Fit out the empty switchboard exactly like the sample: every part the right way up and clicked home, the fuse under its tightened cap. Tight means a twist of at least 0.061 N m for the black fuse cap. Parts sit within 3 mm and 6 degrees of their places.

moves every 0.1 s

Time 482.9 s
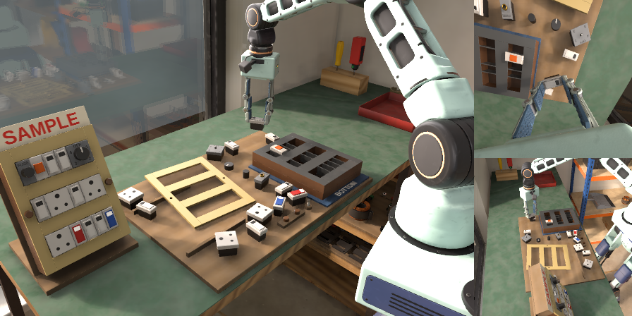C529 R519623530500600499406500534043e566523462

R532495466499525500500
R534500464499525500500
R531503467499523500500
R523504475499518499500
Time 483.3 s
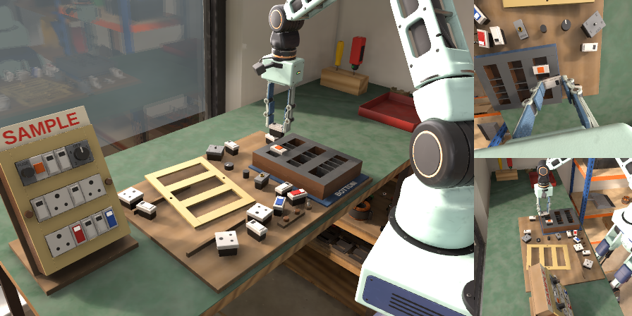C529 R533623515499600500425500566043e574508450

R513505485499510499500e507493493
R506505494499504500500e505499500
R502503499499502500500
R500501500
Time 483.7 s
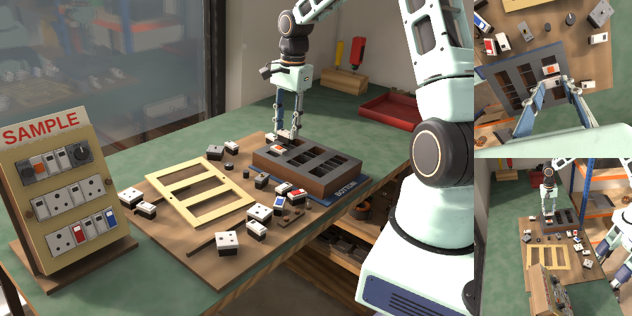C529 R537624510500600498432501573043e575507448

R499501500
hold
hold
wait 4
R500501500
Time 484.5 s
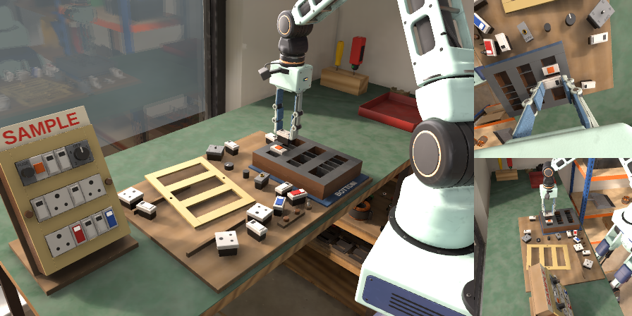C529 R536624510500600498432501573043e575507448

R500503500
R500507500
R501511500
R501514500
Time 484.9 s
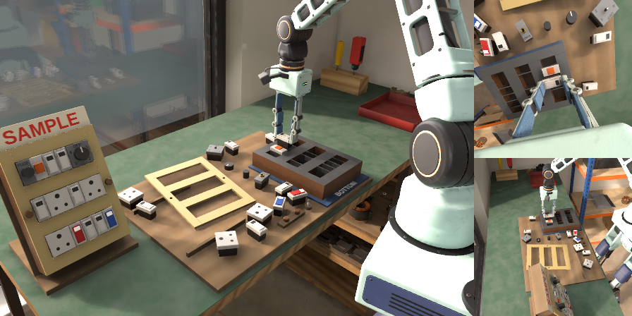C529 R537628510500600498432501573043e575508449

R500517501
R500518501
R500518499
R500515499500499500500
